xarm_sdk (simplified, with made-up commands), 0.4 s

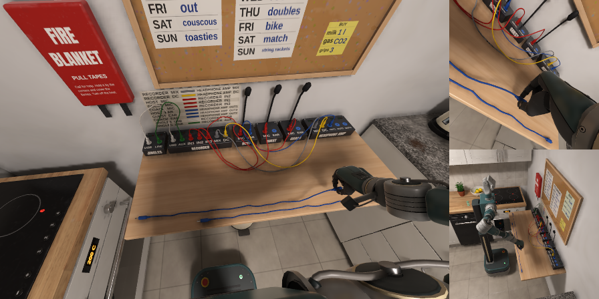R 325 -433 997, 4 -17 -98, 100 3 4, 0, tips 14 36 125, 16 58 125, 7 44 66, -10 42 59, -21 40 53. Base. Head -7 52. Camera 125 -15 1527, 62 -7 -78, -12 -99 0
arm.set_servo_cartesian([324.6, -432.6, 997.2, 177.7, 10.1, 91.4])
arm.set_gripper_position(0)
arm.move_thumb(14.4, 36.1, 124.6)
arm.move_index(15.8, 57.9, 125.5)
arm.move_middle(6.5, 44.0, 66.5)
arm.move_ring(-9.6, 41.6, 59.1)
arm.move_little(-21.3, 40.5, 53.5)
base.move(0.0, 0.0, 0.0)
head.move(-6.9, 51.6)

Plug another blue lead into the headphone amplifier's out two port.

arm.set_servo_cartesian([380.8, -395.5, 1007.3, 175.1, 9.5, 94.6])
arm.move_thumb(14.9, 42.4, 122.7)
arm.move_index(16.4, 51.8, 123.7)
arm.move_middle(6.5, 44.3, 67.3)
arm.move_ring(-9.7, 41.9, 58.7)
arm.move_little(-21.5, 40.9, 53.3)
base.move(-0.1, 0.1, 0.0)
